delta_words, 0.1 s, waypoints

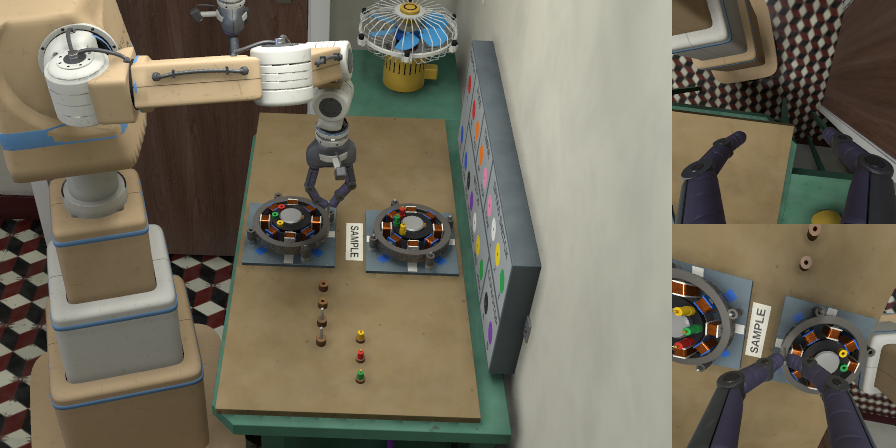R 20 1108 1317, -1 100 -1, -98 -1 -18, 1, tips 0 -8 146, 0 9 146. L -195 1063 1733, 0 100 0, -15 0 99, 89, tips 0 53 146, 0 -52 147. Base. Camera 2049, 2 66 75, 100 -3 0

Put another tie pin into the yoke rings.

R right 3 down 4 away 36 ccw 3 close 1t500506497i500492497 L right 0 tipaway 0 open 1t500501500i500500500 B500500500
